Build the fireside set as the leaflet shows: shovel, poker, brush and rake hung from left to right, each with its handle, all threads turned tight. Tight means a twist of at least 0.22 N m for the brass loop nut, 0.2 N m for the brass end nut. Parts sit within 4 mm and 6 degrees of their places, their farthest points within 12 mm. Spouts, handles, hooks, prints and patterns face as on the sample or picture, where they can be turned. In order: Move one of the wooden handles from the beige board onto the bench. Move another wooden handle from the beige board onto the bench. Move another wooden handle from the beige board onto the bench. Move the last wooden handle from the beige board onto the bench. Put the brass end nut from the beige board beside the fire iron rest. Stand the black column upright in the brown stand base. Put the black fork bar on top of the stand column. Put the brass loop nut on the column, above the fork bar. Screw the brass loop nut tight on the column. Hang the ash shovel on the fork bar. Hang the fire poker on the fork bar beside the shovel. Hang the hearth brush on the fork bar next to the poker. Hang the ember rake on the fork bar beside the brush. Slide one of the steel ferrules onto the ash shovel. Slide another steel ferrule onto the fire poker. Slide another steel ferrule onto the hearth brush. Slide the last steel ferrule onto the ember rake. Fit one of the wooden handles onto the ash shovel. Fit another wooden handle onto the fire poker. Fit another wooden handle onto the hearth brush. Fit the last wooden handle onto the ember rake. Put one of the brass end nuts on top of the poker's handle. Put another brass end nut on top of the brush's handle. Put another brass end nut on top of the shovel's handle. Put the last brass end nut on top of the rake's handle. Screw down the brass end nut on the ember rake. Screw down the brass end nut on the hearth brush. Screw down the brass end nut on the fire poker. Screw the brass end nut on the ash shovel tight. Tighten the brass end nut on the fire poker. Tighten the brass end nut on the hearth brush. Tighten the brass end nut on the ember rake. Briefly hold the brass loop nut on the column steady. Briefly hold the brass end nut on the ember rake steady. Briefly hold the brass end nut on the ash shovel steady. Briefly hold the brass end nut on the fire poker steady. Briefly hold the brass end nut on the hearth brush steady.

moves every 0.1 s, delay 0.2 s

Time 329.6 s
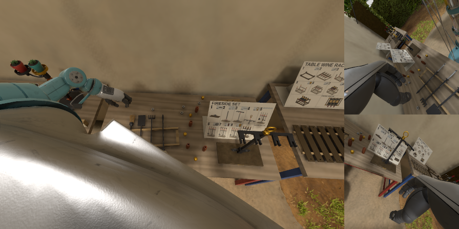C559 R601675198500600500555500584050t515514625i521580625m504579625e565572138 L441639349499598518400500494028t515475624i521431626m504432625e388578279 E533559

R500501500 L500501500
R500503500e500503500 L500503500e501504500
R500507500e500507500 L500507500e501509499
R500511500e500511500 L500511500e501514499
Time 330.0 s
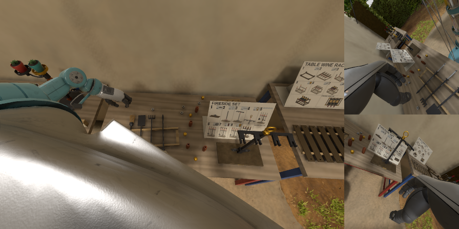C559 R601676198500600500555501584050t515514625i521580625m504579625e565572138 L441640349499598518400500494028t515475624i521431626m504432625e388578279 E533559

R500515500e500515500 L500515500e501518499
R500518500e500518500 L500518500e502521499
R500522500e500521501 L500522500e502523499
R500525500e500524502 L500525500e502524499
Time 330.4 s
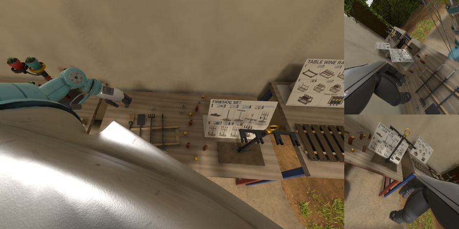C559 R601676197500600499555501584050t515514625i521580625m504579625e565571138 L441639348499598518400500494028t515475624i521431626m504432625e388578279 E533559

R500527500e500525503 L500527500e503525500
R500524500e500522502 L500524500e502523500
R500522500e501521502 L500522500e502522500
R500520500e500519501 L500520500e501521500
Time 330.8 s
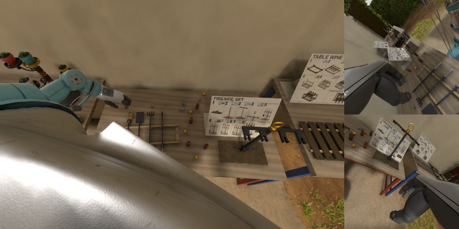C559 R600677196500600499555501584050t515514625i521580625m504579625e564571138 L441641348499598518400500494028t515475624i521431626m504432625e389579278 E533559

R500520500e500519501 L500520500e501521500
R500521500e500520501 L500521500e501521500
R500520500e500520501 L500521500e501521500
R500521500e500520501 L500521500e501521500
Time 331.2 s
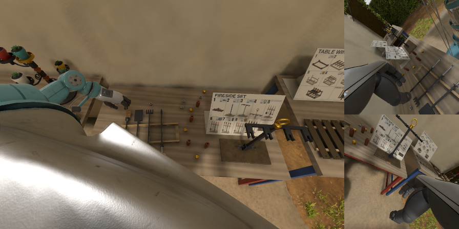C559 R599677195500600500555501584050t515514625i521580625m504579625e564571138 L440641347499598518400500494028t515475624i521431626m504432625e389580276 E533559

R500521500e501519501 L500521500e501521500
R500522500e501520502 L500522500e502522500
R500521500e500520502 L500521500e502521500
R500520500e500519502 L500520500e501520500
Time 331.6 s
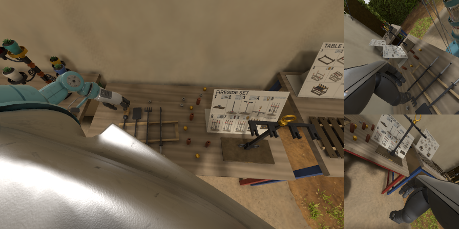C559 R599677194500600500555501584050t515514625i521580625m504579625e563571137 L439641346499598518400500494028t515475624i521431626m504432625e388579275 E533559

R500519500e500518501 L500520500e501520500
R500521500e500520502 L500521500e502521500
R500521500e500520502 L500521500e502521500
R500522500e501520503 L500522500e502521500
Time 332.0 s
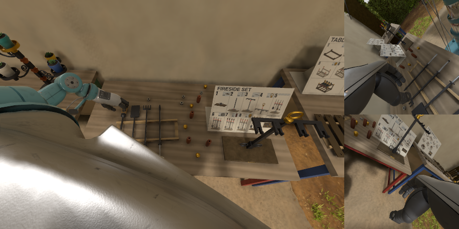C559 R598677193500600499554501584050t515514625i521580625m504579625e562570137 L438641344499598518400500494028t515475624i521431626m504432625e388579273 E533559

R500521499e501519502 L500521500e502520500
R500520500e501518502 L500519500e502520500
R500520500e500518502 L500520500e502520500
R500521500e500519503 L500521500e502520500
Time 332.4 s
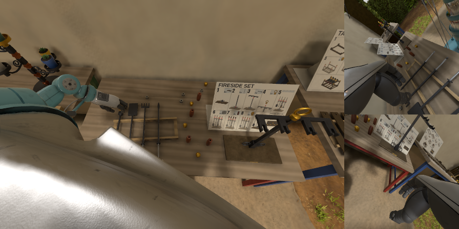C559 R596677191500600499555501584050t515514625i521580625m504579625e561570136 L437641342499598518400500494028t515475624i521431626m504432625e387579271 E533559

R500519500e500518502 L500520500e502520500
R500520500e501518503 L500521500e502520500
R500520500e501518503 L500521500e502520500
R500522500e501520504 L500521500e503521500
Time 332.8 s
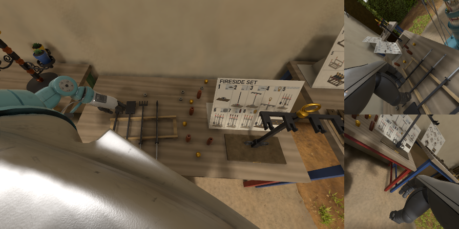C559 R595677188500600500555500584050t515514625i521580625m504579625e560568135 L436641340499598518400500494028t515475624i521431626m504432625e387579269 E533559

R500521500e501519504 L500521499e503521499
R500521500e501518504 L500520500e503520500
R500519500e501517503 L500519500e502519500
R500519500e501517503 L500519500e502519500
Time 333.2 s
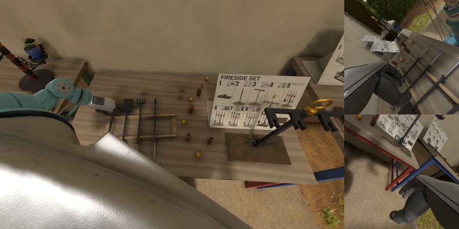C559 R593677186500600499555501584050t515514625i521580625m504579625e559568133 L434641337499598518400500494028t515475624i521431626m504432625e386578266 E533559

R500518500e501516503 L500518500e502519499
R500515500e500514502 L500514500e502517499
R500510500 L500510500e502513499
R500506501 L500506500e502508499
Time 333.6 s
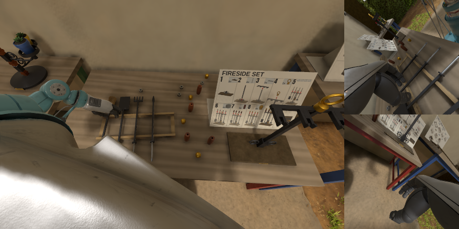C559 R591675183500600499555501584050t515514625i521580625m504579625e557566132 L432639334499598518400500494028t515475624i521431626m504432625e385577262 E533559

hold
hold
L502502500
L509505500
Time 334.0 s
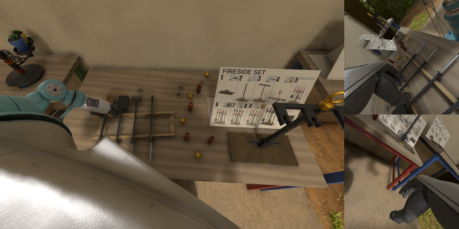C559 R591674182500600500555500584050t515514625i521580625m504579625e556565131 L431638333499598518400500494028t515475624i521431626m504432625e385578261 E533559

L518510499
L530515499
L539519498
L541520498
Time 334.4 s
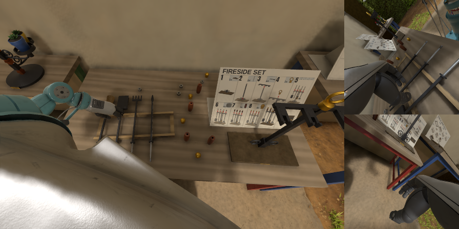C559 R591674182500600500555500584050t515514625i521580625m504579625e556566131 L437641333499598518400500494028t515475624i521431626m504432625e386579262 E533559

L539519498
L531515498500501500500
L521510499
L510505499
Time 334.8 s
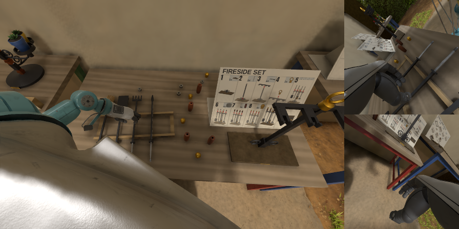C559 R591674182500600499555501584050t515514625i521580625m504579625e556566131 L453649332499598518400500494028t515475624i521431626m504432625e391587267 E533559

hold
hold
hold
hold
L500501500
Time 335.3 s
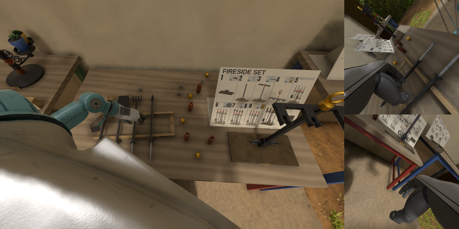C559 R591675182500600500555501584050t515514625i521580625m504579625e556566131 L457651332499598518400500495028t515475624i521431626m504432625e393590269 E533559

L500501499
hold
hold
hold
B498504500
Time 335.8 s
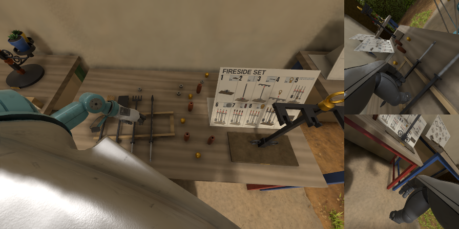C559 R591675182500600500555501584050t515514625i521580625m504579625e556566131 L457651332499598518400500495028t515475624i521431626m504432625e393590268 E533559

B493515500
B487529499
B482540499
B480544499
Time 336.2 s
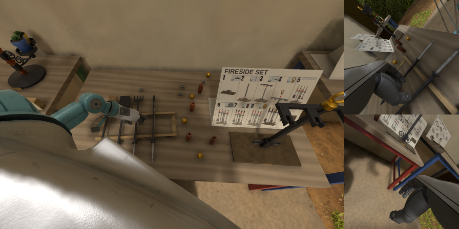C559 R590675182499600500554501584050t515514625i521580625m504579625e557566131 L457651332498598518400499495028t515475624i521431626m504432625e394590268 E533559

B482540499
B488528499
B495513500
hold
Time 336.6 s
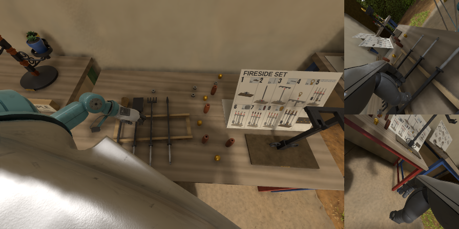C559 R591674182500600499555500584050t515514625i521580625m504579625e559566131 L458651332499598518400500495028t515475624i521431626m504432625e396590268 E533559

hold
hold
hold
hold
